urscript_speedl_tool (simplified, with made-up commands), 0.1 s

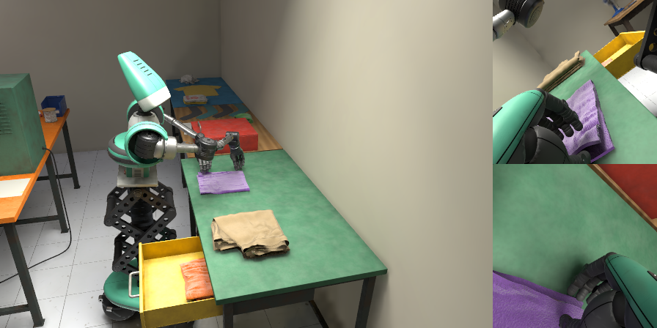R -48 1007 2046, 17 93 -32, 3 32 95, 26, tips 15 27 124, 21 67 125, 4 68 126, -13 68 121, -28 70 109. L -245 1003 2000, 11 88 -45, -21 47 86, 27, tips 15 -26 124, 21 -67 125, 4 -68 126, -12 -68 122, -27 -70 109. Base. Camera 1841, 0 43 90, 100 -1 0

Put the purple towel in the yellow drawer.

right: speedl(in_tool([0.005, 0.010, -0.093, -0.16, -0.06, 0.19]), a=5)
right: rq_move(155)
right: set_thumb([0.000, -0.046, 0.005])
right: set_index([0.000, 0.045, 0.000])
right: set_middle([0.000, 0.045, 0.000])
right: set_ring([0.000, 0.045, 0.000])
right: set_little([0.000, 0.044, 0.000])
left: speedl(in_tool([-0.002, 0.019, -0.090, -0.19, -0.04, -0.13]), a=5)
left: rq_move(153)
left: set_thumb([0.000, 0.046, 0.000])
left: set_index([0.000, -0.046, 0.000])
left: set_middle([0.000, -0.045, 0.000])
left: set_ring([0.000, -0.045, 0.000])
left: set_little([0.000, -0.045, 0.000])
set_base([0.000, 0.000, 0.00])
